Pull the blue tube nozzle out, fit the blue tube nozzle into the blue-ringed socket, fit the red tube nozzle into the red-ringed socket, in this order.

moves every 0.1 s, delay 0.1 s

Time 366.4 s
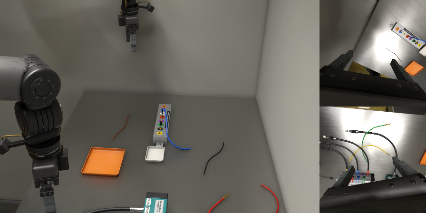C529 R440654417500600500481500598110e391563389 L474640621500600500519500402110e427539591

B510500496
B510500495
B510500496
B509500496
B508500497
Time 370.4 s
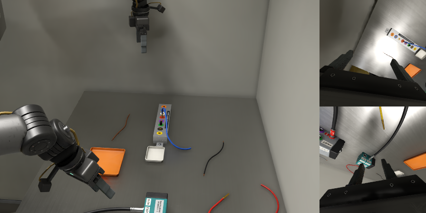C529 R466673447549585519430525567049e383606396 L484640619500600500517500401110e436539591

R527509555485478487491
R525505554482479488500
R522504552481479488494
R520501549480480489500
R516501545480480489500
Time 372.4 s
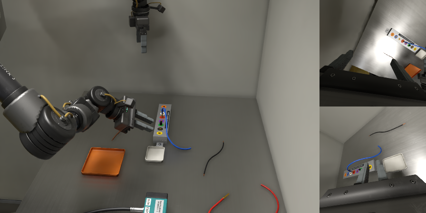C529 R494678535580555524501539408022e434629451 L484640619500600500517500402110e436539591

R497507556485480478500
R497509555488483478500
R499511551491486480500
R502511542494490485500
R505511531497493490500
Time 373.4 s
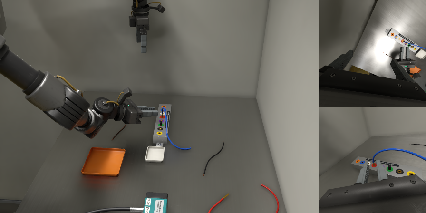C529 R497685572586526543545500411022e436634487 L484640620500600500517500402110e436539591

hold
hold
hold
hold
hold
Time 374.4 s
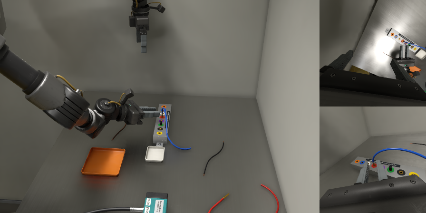C529 R500687573586526543545500410022e435634490 L484640619500600500517500402110e436539591

R511508507
R508506504
R504504503
R503502501
hold
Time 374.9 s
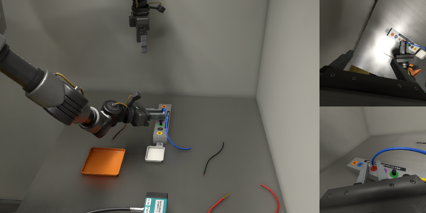C529 R505690575586526543545500410022e433635495 L484640620500600500517500402110e436539591

hold
R500499500500500500478
hold
hold
hold
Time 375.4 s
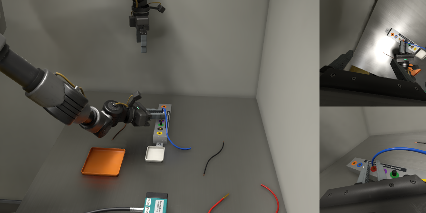C529 R505690576586526543545500410012e433635496 L484640620500600500517500402110e436539591

R499500500
hold
hold
hold
hold
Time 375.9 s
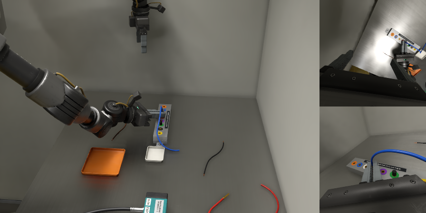C529 R505690576586526543545500410004e433635496 L484640620500600500517500402110e436539591

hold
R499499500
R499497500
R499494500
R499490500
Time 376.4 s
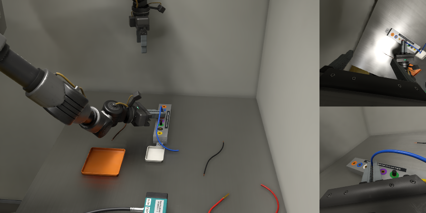C529 R505690576586526543545500410004e433635496 L484640620500600500517500402110e436539591

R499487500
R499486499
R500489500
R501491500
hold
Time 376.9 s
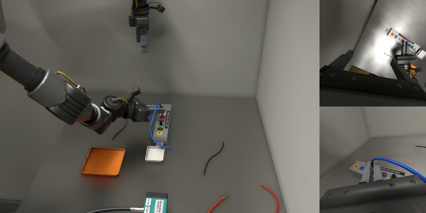C529 R505685576586526543545500410004e436632492 L484640619500600500517500402110e436539591

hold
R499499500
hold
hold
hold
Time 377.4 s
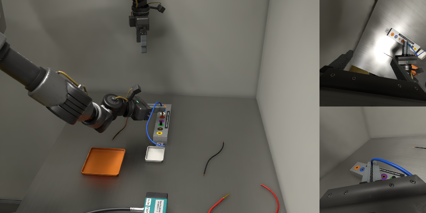C529 R505684576586526543545500410004e437632492 L484640620500600500517500402110e436539591

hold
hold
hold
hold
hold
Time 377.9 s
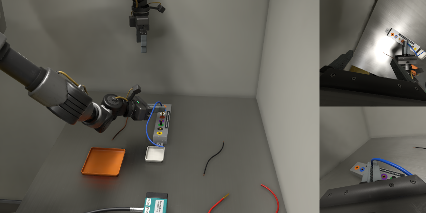C529 R505684576586526543545500410004e437632492 L484640620500600500517500402110e436539591

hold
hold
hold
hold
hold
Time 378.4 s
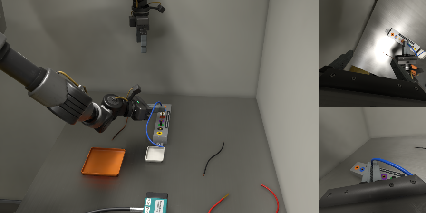C529 R505684576586526543545500410004e437632492 L484640620500600500517500402110e436539591

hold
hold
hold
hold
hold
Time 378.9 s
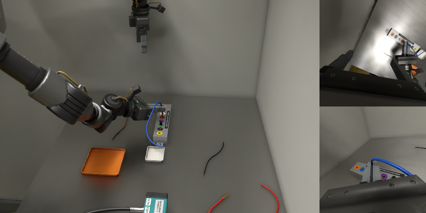C529 R505684576586526543545500410004e437632492 L484640620500600500517500402110e436539591

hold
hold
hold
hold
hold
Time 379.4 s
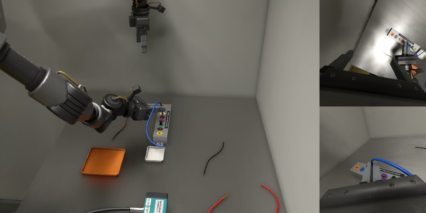C529 R505684576586526543545500410004e437632492 L484640620500600500517500402110e436539591

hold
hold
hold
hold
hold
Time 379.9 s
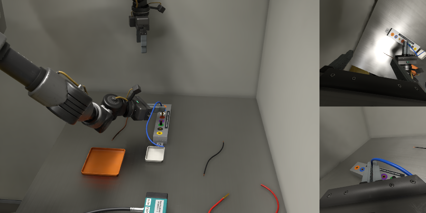C529 R505684576586526543545500410004e437632492 L484640620500600500517500402110e436539591

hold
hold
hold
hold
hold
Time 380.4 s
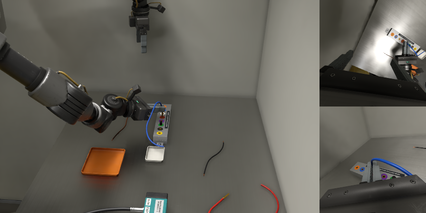C529 R505684576586526543545500410004e437632492 L484640620500600500517500402110e436539591

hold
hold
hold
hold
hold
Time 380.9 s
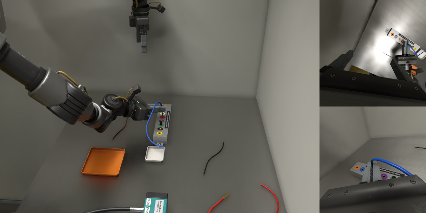C529 R505684576586526543545500410004e437632492 L484640620500600500517500402110e436539591

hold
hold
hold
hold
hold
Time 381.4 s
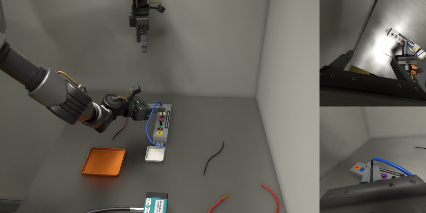C529 R505684576586526543545500410004e437632492 L484640620500600500517500402110e436539591

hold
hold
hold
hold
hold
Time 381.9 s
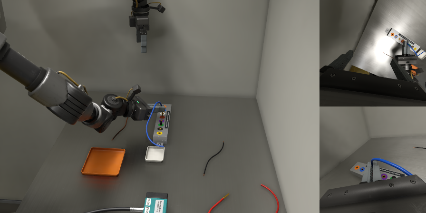C529 R505684576586526543545500410004e437632492 L484640620500600500517500402110e436539591

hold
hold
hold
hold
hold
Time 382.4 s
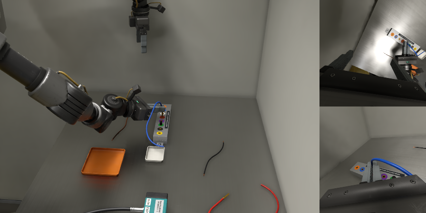C529 R505684576586526543545500410004e437632492 L484640620500600500517500402110e436539591

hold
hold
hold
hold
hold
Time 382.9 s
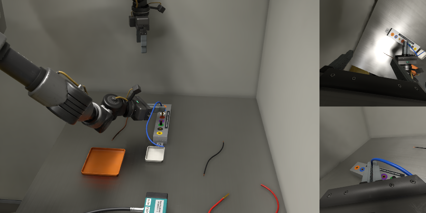C529 R505684576586526543545500410004e437632492 L484640620500600500517500402110e436539591

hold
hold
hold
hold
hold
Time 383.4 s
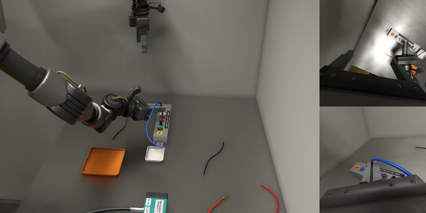C529 R505684576586526543545500410004e437632492 L484640620500600500517500402110e436539591

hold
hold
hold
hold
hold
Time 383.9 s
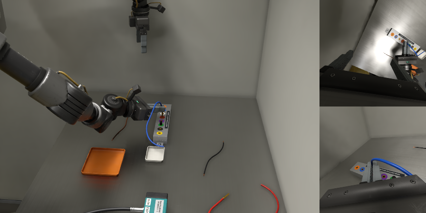C529 R505684576586526543545500410004e437632492 L484640620500600500517500402110e436539591

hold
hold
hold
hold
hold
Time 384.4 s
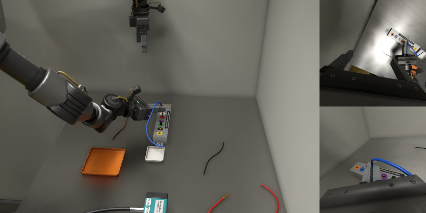C529 R505684576586526543545500410004e437632492 L484640620500600500517500402110e436539591

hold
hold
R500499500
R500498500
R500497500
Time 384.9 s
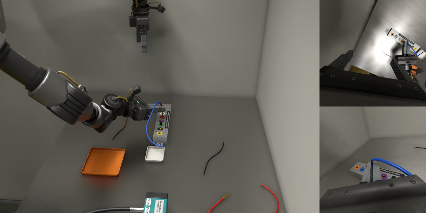C529 R505684576586526543545500410004e437632492 L484640620500600500517500402110e436539591

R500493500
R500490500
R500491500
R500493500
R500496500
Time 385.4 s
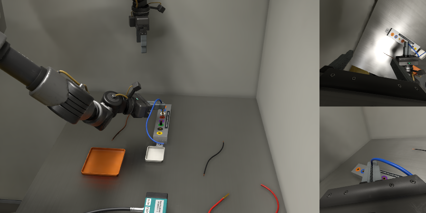C529 R505681576586526543545500410004e438631490 L484640619500600500517500402110e436539591

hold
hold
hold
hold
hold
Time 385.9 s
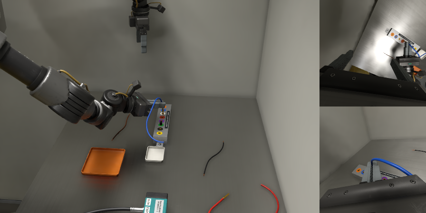C529 R505680576586526543545500410004e439630490 L484640620500600500517500402110e436539591

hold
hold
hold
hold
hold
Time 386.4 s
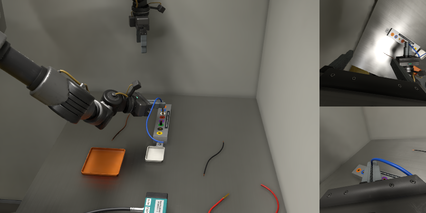C529 R505680576586526543545500410004e439630490 L484640620500600500517500402110e436539591

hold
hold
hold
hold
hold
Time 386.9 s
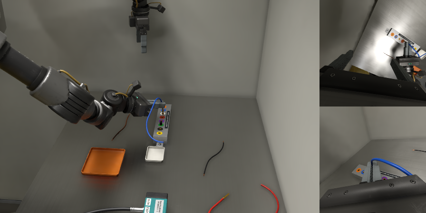C529 R505680576586526543545500410004e439630490 L484640620500600500517500402110e436539591

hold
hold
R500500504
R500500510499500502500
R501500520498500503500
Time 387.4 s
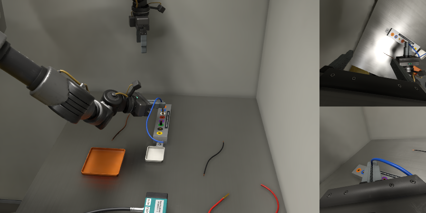C529 R505680576586526543545500410004e439630490 L484640619500600500517500402110e436539591

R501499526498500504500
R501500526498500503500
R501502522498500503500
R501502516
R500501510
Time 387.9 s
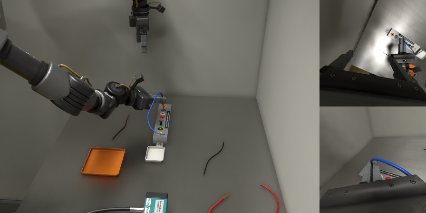C529 R506681587585532542544500410004e438629500 L484640620500600500517500402110e436539591

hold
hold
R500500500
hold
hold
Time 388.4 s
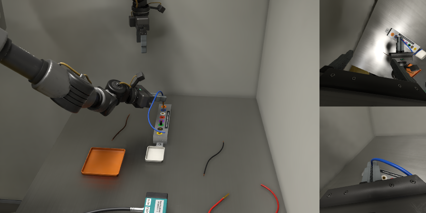C529 R506681590585533542545500410004e437629503 L484640619500600500517500401110e436539591

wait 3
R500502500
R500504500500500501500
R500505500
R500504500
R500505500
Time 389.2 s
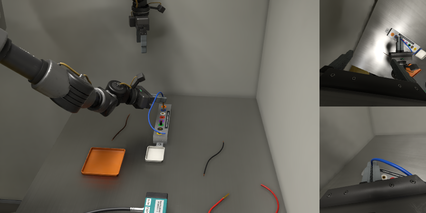C529 R506682590584533542544500410004e436629503 L484640620500600500517500402110e436539591

R500505500
R500505500
R500506500
R500507500
R500507500
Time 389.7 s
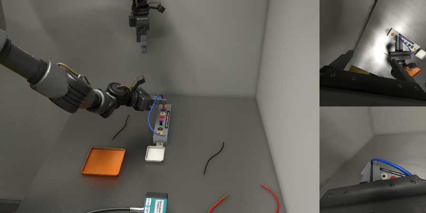C529 R507684590585533542544500410004e435630505 L484640620500600500517500402110e436539591

R500507500
R499508499
R499509499
R500510499
R500509500
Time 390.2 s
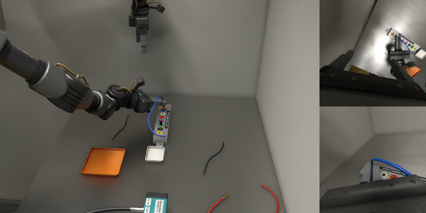C529 R506686590585532542544500410004e433631507 L483640619500600500517500402110e436539591

hold
hold
R500503500
R500501500
R500501500
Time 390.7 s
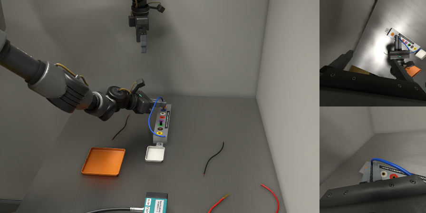C529 R506687590585532542544500410004e433632507 L484640619500600500517500401110e436539591

R500501500
hold
hold
hold
R500500500
R500499500
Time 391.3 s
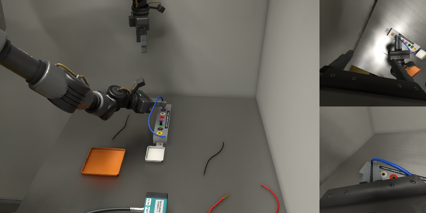C529 R506687590585533542544500410004e433631506 L484640619500600500517500402110e436539591

R500498500
hold
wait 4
R500499501500500500518
hold
hold
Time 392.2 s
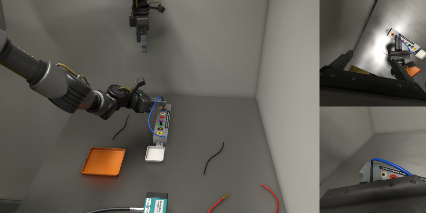C529 R507686590584534542545500410004e434631506 L484640620500600500517500402110e436539591

hold
hold
hold
hold
hold
